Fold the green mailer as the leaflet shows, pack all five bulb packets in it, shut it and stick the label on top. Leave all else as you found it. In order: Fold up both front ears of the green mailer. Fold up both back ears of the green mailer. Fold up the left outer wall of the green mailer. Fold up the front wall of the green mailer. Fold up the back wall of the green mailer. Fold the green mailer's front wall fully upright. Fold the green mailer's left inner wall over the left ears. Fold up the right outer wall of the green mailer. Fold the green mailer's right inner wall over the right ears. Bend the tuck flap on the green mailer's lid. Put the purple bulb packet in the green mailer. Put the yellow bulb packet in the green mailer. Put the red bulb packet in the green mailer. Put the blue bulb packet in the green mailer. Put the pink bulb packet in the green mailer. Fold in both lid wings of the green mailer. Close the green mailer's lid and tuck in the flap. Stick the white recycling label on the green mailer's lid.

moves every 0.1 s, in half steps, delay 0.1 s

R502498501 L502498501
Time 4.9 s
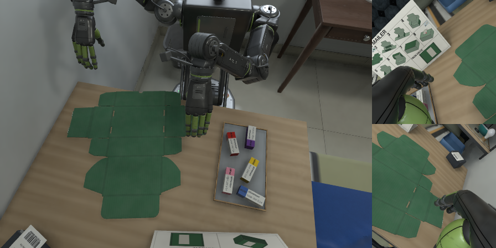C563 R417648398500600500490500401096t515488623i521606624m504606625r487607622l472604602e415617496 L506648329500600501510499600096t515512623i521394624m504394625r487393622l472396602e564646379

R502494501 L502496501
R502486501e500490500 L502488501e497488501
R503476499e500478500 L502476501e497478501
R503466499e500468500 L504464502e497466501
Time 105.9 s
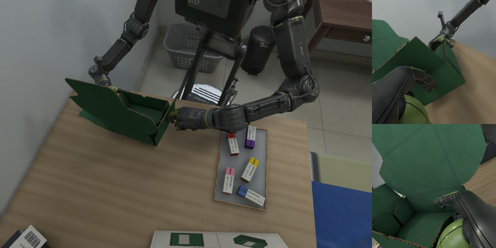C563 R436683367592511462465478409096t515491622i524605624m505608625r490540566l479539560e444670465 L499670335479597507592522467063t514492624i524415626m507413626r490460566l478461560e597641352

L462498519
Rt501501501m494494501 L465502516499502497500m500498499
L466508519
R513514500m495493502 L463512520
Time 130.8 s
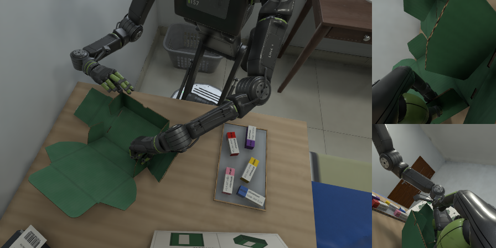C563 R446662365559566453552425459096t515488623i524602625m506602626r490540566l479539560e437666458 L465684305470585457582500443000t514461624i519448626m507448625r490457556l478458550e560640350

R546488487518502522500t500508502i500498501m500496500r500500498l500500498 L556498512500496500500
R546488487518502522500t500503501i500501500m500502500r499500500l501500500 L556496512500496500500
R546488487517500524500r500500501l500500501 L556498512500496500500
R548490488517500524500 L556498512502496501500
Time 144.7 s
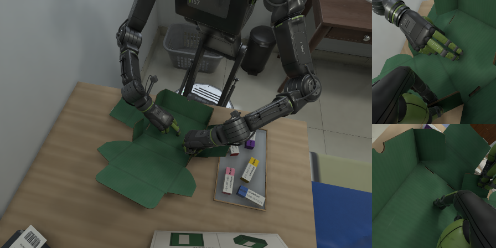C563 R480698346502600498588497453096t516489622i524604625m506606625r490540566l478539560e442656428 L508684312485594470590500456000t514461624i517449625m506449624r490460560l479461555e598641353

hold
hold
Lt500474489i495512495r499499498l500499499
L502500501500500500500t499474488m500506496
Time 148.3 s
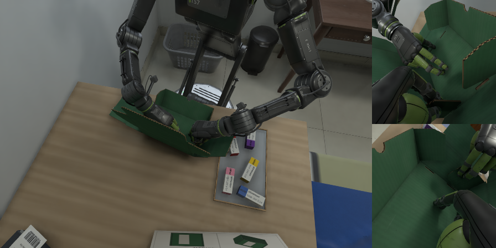C563 R480698346502600498588497453096t516489622i524604625m506607625r490540566l478539560e442656428 L514687325483596478590506456000t511461624i523449626m506448624r490457556l478459551e608641357

L503504499538500508500t507476490m499508496
Rt502502501 L504506497538502508500
L502506496538502508500
L502506496538502508500
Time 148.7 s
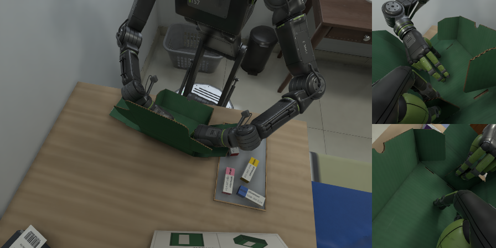C563 R480698346502600497588497453096t516489622i524604625m506606626r490540566l478539560e442656428 L515688325475597508588526461000t511459623i523449626m505446625r490457556l478459551e603643356

Rm497501501 L501508498540502509500t509477490i496515493
L501510498540502509500
L503512499540502509500t512478490i497518492
Rm497502500 L503516499538502508500
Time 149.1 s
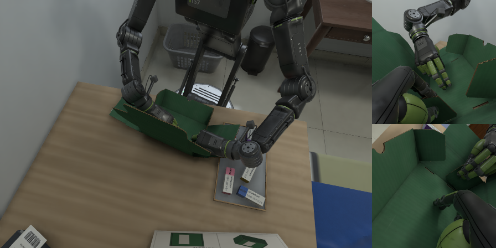C563 R480698346502600497588497453096t516489622i524604625m506606626r490540566l478539560e442656428 L516687325470590530586540468000t507459622i518447626m505446625r490457556l478459551e597645355

L499518502530502506500
L497516505519502503500t516478492i497518493m500510495
Rm498502501 L498516508509502500500
L498516508500502500500t517479492
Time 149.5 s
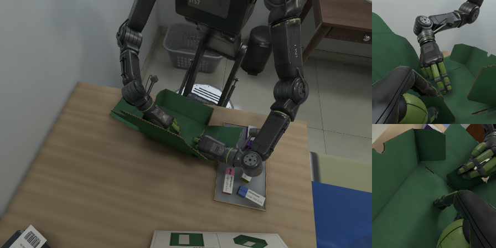C563 R480698346502600498588497453096t516489622i524604625m506606625r490540566l478539560e442656428 L516687325466584543584547474000t508459622i524444627m506446625r490457556l478459551e591646354

L496514512487502498500
L497512514474500498500t518479491m499511494
L497512514468500497500
L498510513467502499500
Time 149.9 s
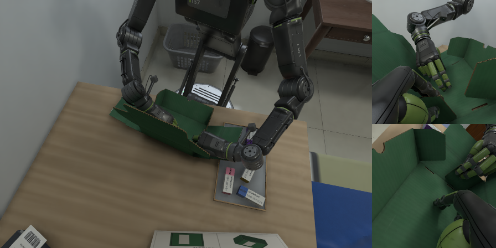C563 R480698346502600498588497453096t516489622i524604625m506606625r490540566l478539560e442656428 L516688326467591525585540467000t510459623i524446627m506446625r490457556l478459551e599646357

Rm498502501 L496508512467502499500t517478490i495521491e535494511
L497506510465502498500
L499506511464502500500
L500508513464502500500
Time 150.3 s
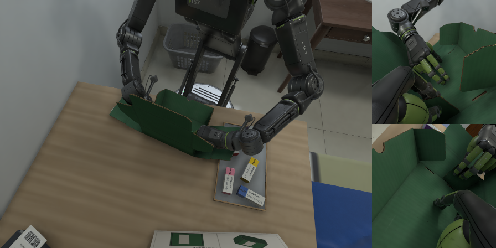C563 R480698346502600498588497453096t516489622i524604625m506606625r490540566l478539560e442656428 L515689326469595503586529458000t514460623i525449626m505447625r490457556l478459551e605645358

L503506513464500500500
L503506513467500499500
L502506510478502500500
hold
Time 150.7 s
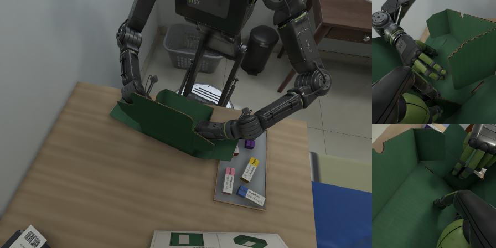C563 R480698346502600498588497453096t516490622i524604625m506606625r490540566l478539560e442656428 L515689326469593478586517452000t516461624i525449626m505447625r490457556l478459551e612643362

hold
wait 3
L503510504
L503516504t511466483i492523489m500514492
L504520504t511463479i491524487m500516490
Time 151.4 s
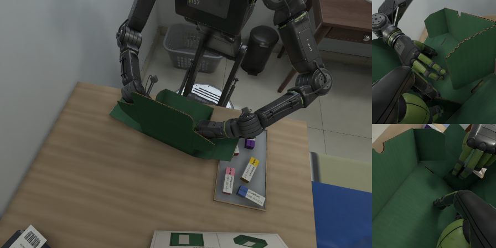C563 R480698346502600498588497453096t516490622i524604625m506606625r490540566l478539560e442656428 L515689327469592478586517451000t516461624i525449626m505448625r490457556l478459551e612644362

L503524504i491525487m500515491
L504528502t512462478m502513492
L504530502t505462478i492522489m500516489
L505532503502500496500
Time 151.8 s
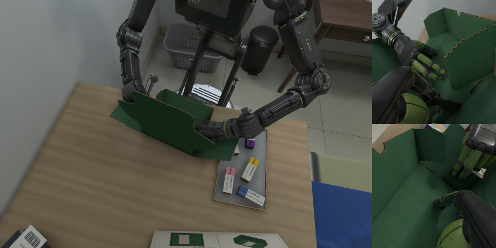C563 R480698346502600498588497453096t516490622i524604625m506607625r490540566l478539560e442656428 L515689327468592477586517451000t516460624i525449626m507448625r490457556l478459551e612644362

hold
hold
L504530502
R503512504505502503500t503504501i500499500m499499501
R505484507505508503500m499498501
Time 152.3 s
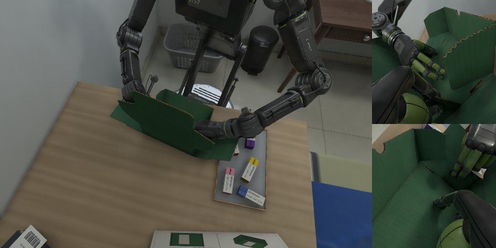C563 R480698346502600498588497453096t516490622i524604625m505607625r490540566l478539560e442656428 L515690327468592477586517452000t515460623i525449626m507448624r490457556l478459551e612644362

R509454509504514504500t502506502i500498500m500495501
R510430507501516503500t498501502m501496500
R507426513502514501500t497498501i501504499m502498499
R500424522502510501500t497496500
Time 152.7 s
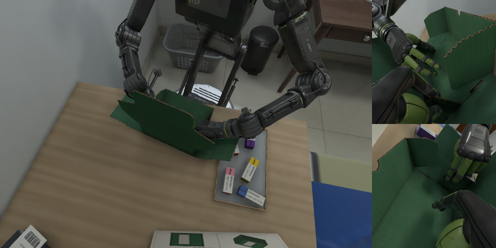C563 R482688348500600499583499445091t517494625i523598627m505602626r490540566l478539560e439655429 L515690327468592477586518452000t515460623i525449626m507448624r490457556l478459551e612644362

R494420530500506500500t499495499i500507498m501504500
R488418541m500503500
R485428544502504496500t500497499i500503499m500503500
R485452539501510489500
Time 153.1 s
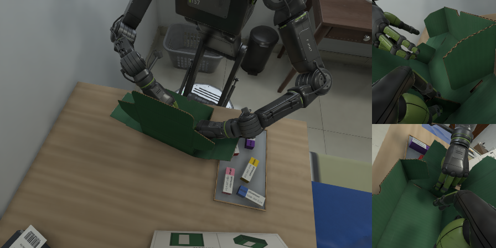C563 R481673354500600499581500441096t515489623i524604625m506605626r490540566l478539560e435653430 L515690327468592477586518452000t515460623i525449626m507448624r490457556l478459551e612644362

R487474531500518482500
R488488523500524478500
R490494520499526475500
R490496520500526473500
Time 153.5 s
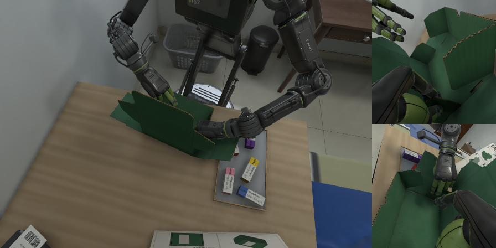C563 R478665362513599497571489430096t515488623i524606624m506606625r490540566l478539560e431656441 L515690327468592477586518452000t515460623i525449626m507448624r490457556l478459551e612644362

R490496520499528475500
R489498521499528475500
R489500521499526475500
R489500521499526475500
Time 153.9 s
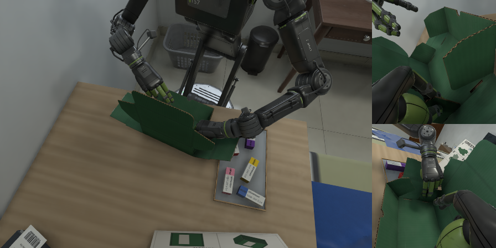C563 R477664366528596493554478419096t515488623i524606624m506606625r490540566l478539560e431660451 L515690327468592477586518452000t515460623i525449626m507448624r490457556l478459551e612644362

R489500521499528475500
R491500522499528475500
R491500522499526475500
R489500521499526475500
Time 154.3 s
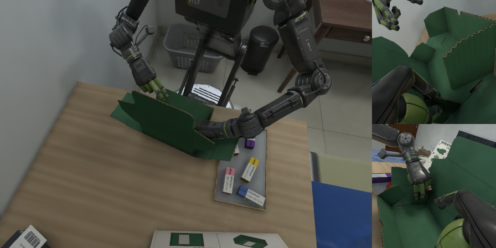C563 R476664371544589484532469410096t515488623i524606624m506606625r490540566l478539560e434664464 L515690327468592477586518452000t515460623i525449626m507448624r490457556l478459551e612644362

R490502520497528474500
R493504519497528474500
R495504520499526475500
R496504518499526475500
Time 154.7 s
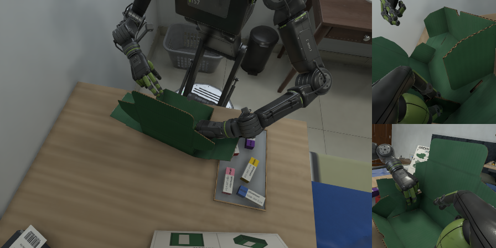C563 R474664375555579473506463407096t515488623i524606624m506606625r490540566l478539560e440668478 L515690327468592477586518452000t515460623i525449626m507448624r490457556l478459551e612644362

R495506515499528475500e557516551
R496508513499528475500e564516547
R497512514497524474500
R498520517495516475500
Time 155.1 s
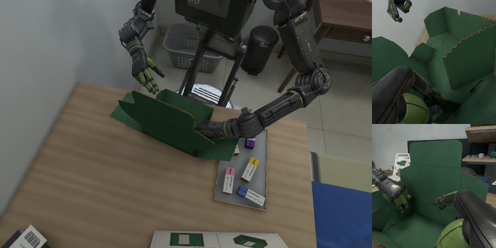C563 R473665379562567460481464409096t515488623i524606624m506606625r490540566l478539560e452671489 L515690327468592477586518452000t515460623i525449626m507448624r490457556l478459551e612644362

R498532517487508476500
R504554511482496478500e525494535
R508570502479490479500e535506506
R512570490477488479500e547520481
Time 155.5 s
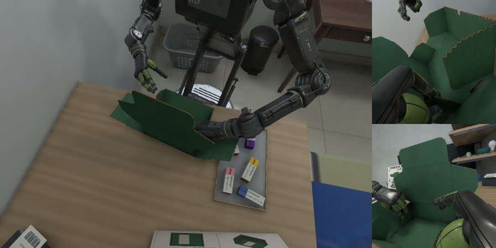C563 R474671382571551451469461413096t515488623i524606624m506606625r490540566l478539560e459670499 L515690327468592477586517452000t515460623i525449626m507448624r490457556l478459551e612644362

R514554480479490483500
R518530469488492488500
R516512463496494491500
R505502462499496493500
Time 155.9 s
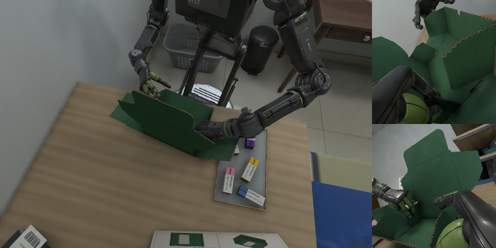C563 R477682379580535451469453417096t515488623i524606624m506606625r490540566l478539560e468674493 L515690327468592477586518452000t515460623i525449626m507448624r490457556l478459551e612644362

R495498464500496491500
R488494465501494489500
R486494466502494487500
R485496468502494487500
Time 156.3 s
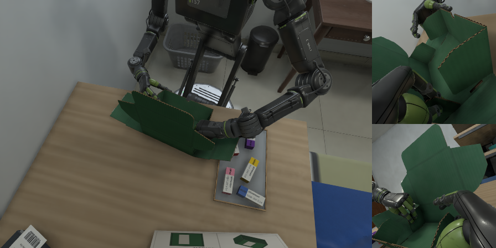C563 R477682372584529454469455416096t515487623i524606624m506606625r490540566l478539560e466676484 L515690327468592477586517452000t515460623i525449626m507448624r490457556l478459551e612644362

R485498468503494486500
R486500471504494484500t499502501
R487500471506496483500
R487502473509496482500t498503501
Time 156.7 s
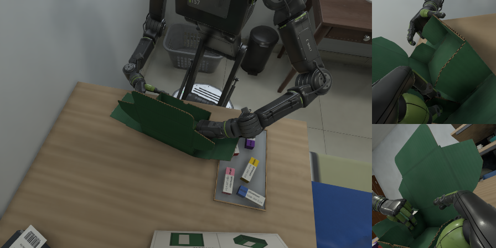C563 R474681365589519458468461414096t516485622i524606624m506606625r490540566l478539560e463677474 L515690327468592477586517452000t515460623i525449626m507448624r490457556l478459551e612644362

R489502477507496486500t498504501
R495500487504498491500t498505502
hold
Rt500505502
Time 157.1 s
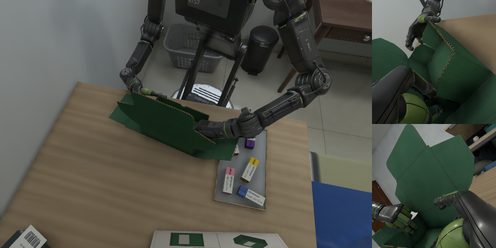C563 R472680362591513461467467412096t514486622i524606624m506606625r490540566l478539560e462677471 L515690327468592477586517452000t515460623i525449626m507448624r490457556l478459551e612644362

hold
R499502493502500501500t500506502
R496502491503498499500t500505502r499500500
R496504491506496496500
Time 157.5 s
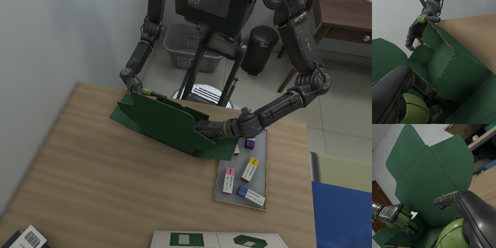C563 R472680362591513461467468411096t514487623i524606624m506606625r490540566l478539560e461676471 L515690327468592477586517452000t515460623i525449626m507448624r490457556l478459551e612644362

R497506492510498494500t501505502
R499506493511500492500
R500506496511500492500t501503501l501500500
R500506496512500495500
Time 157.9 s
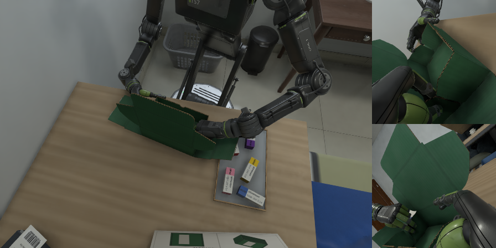C563 R472681361593511464467475409096t515488623i524606624m506606625r489540566l478539560e459676470 L515690327468592477586517452000t515460623i525449626m507448624r490457556l478459551e612644362

R502506496511500496500r501500500
R502504496508500497500
hold
Rt499502501
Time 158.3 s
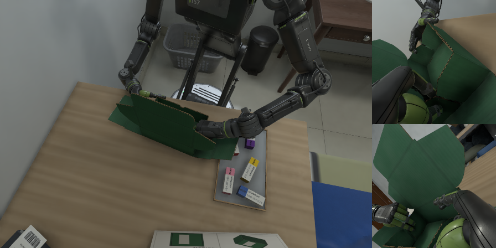C563 R472682361593510464467482407096t515489623i524606624m507606625r490540566l479539560e458676471 L515690327468592477586517452000t515460623i525449626m507448624r490457556l478459551e612644362

Rm499500500
hold
R501504498t500503501
R501510498m498500500
R502514496
R502518496
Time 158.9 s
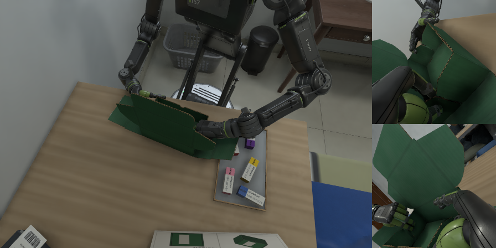C563 R472683361593510464467482408096t516488623i524606624m508607625r490540566l479539560e458676470 L515690327468592477586517452000t515460623i525449626m507448624r490457556l478459551e612644362

R501522498
R501520498m495499500
R501518498
R501520498t498502500
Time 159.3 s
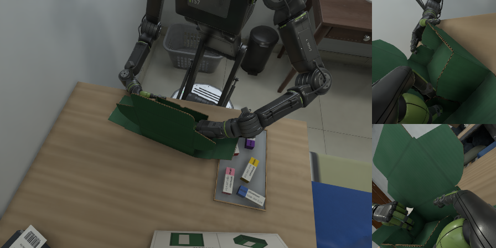C563 R472684361593511464467480408096t516488623i524606624m511608625r490540566l479539560e459676470 L515690327468592476586517452000t515460623i525449626m507448624r490457556l478459551e612644362

Rm493498501
Rt497501500m492497501
hold
Rm491496502
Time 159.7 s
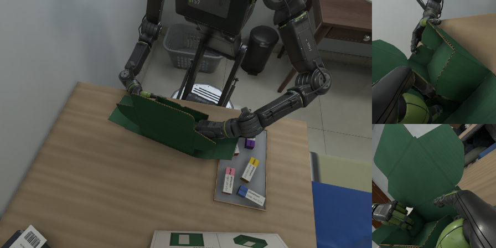C563 R472684361593511464467479408096t516488623i524606624m511608624r490540566l479539560e459676470 L515690327468592476586517452000t515460623i525449626m507448624r490457556l478459551e612644362

hold
R499520497m490496502 Lt503476489i495514494m498510494
R501522498t499503501m489495502 L503524504t500496499i499502499m500502499
L503518504t500502500i500498500m501498500
Rt498504501m488494501 L503514504t501504500i500496500m501497500
